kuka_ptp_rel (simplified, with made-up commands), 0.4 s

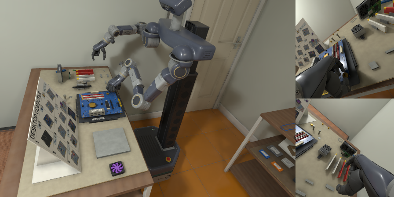R joints 92 89 -88 117 73 -60 30, 431 -351 181, 0 0 -100, 100 0 0, 40, tips 15 9 124, 15 84 125, 6 44 74, -10 40 66, -21 39 59. L joints -19 37 -63 93 -5 -110 86, 363 -104 40, 0 1 -100, -98 -18 0, 9, tips 17 -30 107, 18 -65 108, 6 -43 74, -10 -41 66, -22 -39 59. Torso joints 542. Base. Camera 598 972 797, -35 -73 -58, -93 34 14

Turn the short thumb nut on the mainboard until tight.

R: PTP_REL {A1 -0.02, A2 -0.02, A3 -0.02, A4 -0.05, A5 0.01, A6 0.02, A7 -0.04}
R: GRIP(40.3)
L: PTP_REL {A1 0.00, A2 0.05, A3 -0.04, A4 -0.06, A5 0.07, A6 0.02, A7 0.04}
L: GRIP(4.7)
L: SET_thumb({thumb_x 0.1, thumb_y 0.6, thumb_z -0.4})
L: SET_index({index_x 1.0, index_y 6.9, index_z 0.1})
